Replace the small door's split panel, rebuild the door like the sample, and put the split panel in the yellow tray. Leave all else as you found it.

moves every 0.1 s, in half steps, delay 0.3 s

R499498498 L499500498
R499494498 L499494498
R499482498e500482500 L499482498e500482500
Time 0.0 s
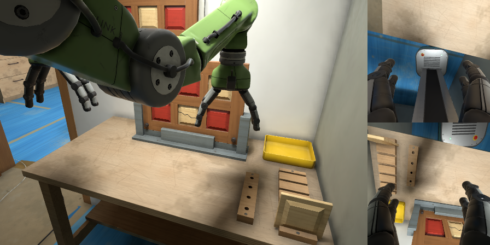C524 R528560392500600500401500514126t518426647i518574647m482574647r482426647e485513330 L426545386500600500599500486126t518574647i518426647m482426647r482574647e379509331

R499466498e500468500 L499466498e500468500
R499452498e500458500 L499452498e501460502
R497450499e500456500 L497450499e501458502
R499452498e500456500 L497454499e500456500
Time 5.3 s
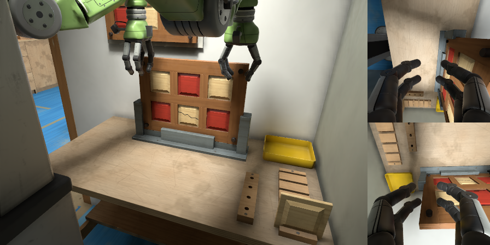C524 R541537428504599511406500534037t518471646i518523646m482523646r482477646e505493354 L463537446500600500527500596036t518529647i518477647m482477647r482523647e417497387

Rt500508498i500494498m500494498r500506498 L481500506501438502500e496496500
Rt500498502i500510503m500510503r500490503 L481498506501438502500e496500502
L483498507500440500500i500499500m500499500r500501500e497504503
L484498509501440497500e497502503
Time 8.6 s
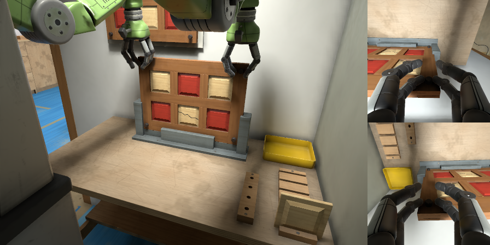C524 R544537436504599512406500534025t518480646i518520646m482520646r482480646e508491361 L460537467504599512406500535025t518520647i518480647m482486646r482514646e420501397

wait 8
Rm500490499r500510499
Rm500484494r500516494
Rm500484494r500516494
Rm500485493r500515493
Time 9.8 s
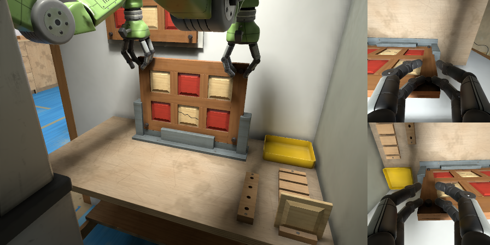C524 R544537436504599512406500534025t518480646i518520646m482518646r482482646e508492361 L460537467504599512406500535025t518520647i518480647m482487645r482513645e420501397

Rm500485493r500515493
hold
hold
hold
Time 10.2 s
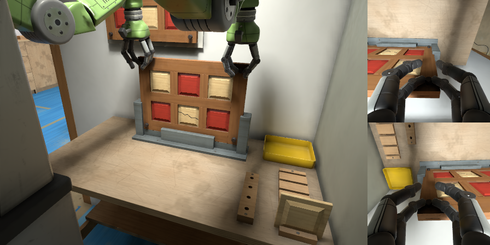C524 R544537436504599512406500534025t518479647i518520646m482513645r482486645e508492361 L460537467504599512406500535025t518520647i518480647m482487645r482513645e420501397

hold
hold
hold
R498496496
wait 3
R497498497 L497498497
R496500495 L494500496
R495500487 L492500486
R491498478 L490500476
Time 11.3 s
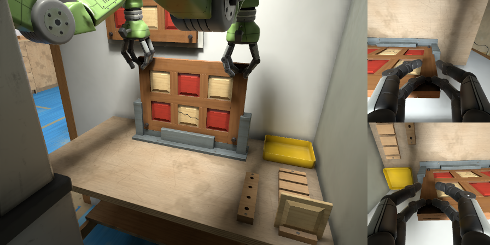C524 R544537436504599511406500534025t518479647i518520646m482513644r482486645e508491361 L460537467504599512406500535025t518520647i518480647m482487645r482513645e420501397

R488498470 L488500470
R487500469 L487498469
R487502464 L486500467
R486506462 L486508462
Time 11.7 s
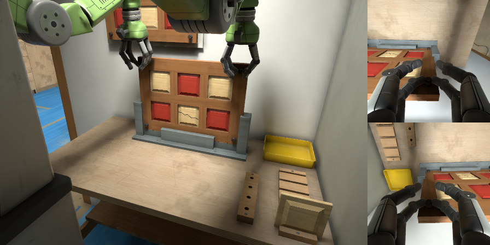C524 R543537433504599512406500534025t518479647i518520646m482513644r482486645e507492359 L458537464504599512406500535025t518520647i518480647m482487645r482513645e418502395

R485526459498500501500 L485526459497500499500
R483548459496500502500 L485548459496500500500
R486578467494500502500e490512482 L488580466494500502500e480526467
R491604478494500502500 L493604477494500502500
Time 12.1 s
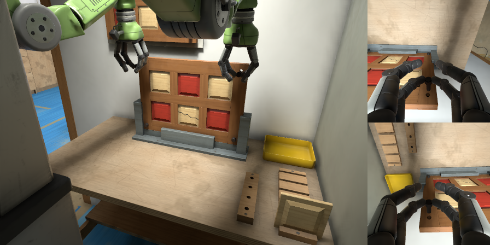C524 R540538426504599512406500534025t518479647i518520646m482513644r482486645e504494352 L455538457504599512406500535025t518520647i518480647m482487645r482513645e415504389

R492616482494500502500 L492616482494500502500
R492618482494500502500 L493618483494500502500
R493616477496500502500 L493616479494500502500
R490614472496500502500 L491614473494500502500
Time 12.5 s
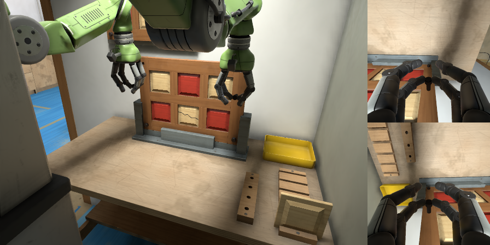C524 R537557419503600508406500534025t518479647i518520646m482513644r482486645e501498346 L453557450503600508406500535025t518520647i518480647m482487645r482513645e411509382

R485612465494500502500e495548489 L487612464496500500500e495510493
R484608461494500502500 L486608460496500500500
R487600464 L485600463496500502500
R489590474497500499500 L489590474
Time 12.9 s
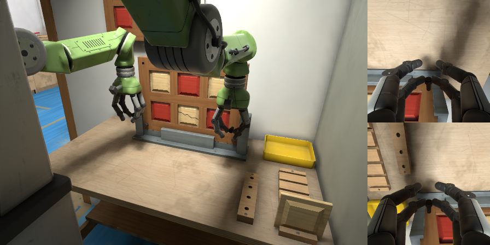C524 R536583414501600503406500534025t518479647i518520646m482513644r482486645e500506345 L452583445501600502406500535025t518520647i518480647m482487645r482513645e409515379

R494574485 L494576485
R498558494 L498560494
R499540498 L499538498
R500522500 L499522498
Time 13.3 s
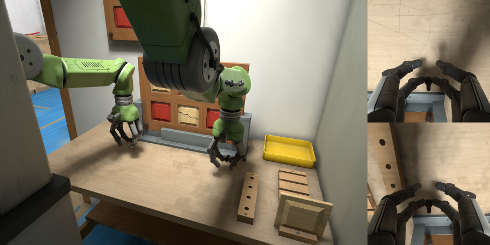C524 R533604408500600499406500534025t518479647i518520646m482513644r482486645e500513344 L449604438500600500406500535025t518520647i518480647m482487645r482513645e408517378

R499508498
hold
hold
hold
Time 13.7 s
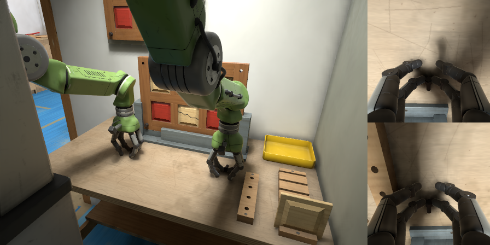C524 R533612408500600500406500534025t518479647i518520646m482513644r482486645e501515346 L449612438500600500406500535025t518520647i518480647m482487645r482513645e410518379

hold
hold
R500498500 L500500500
R500498500
hold
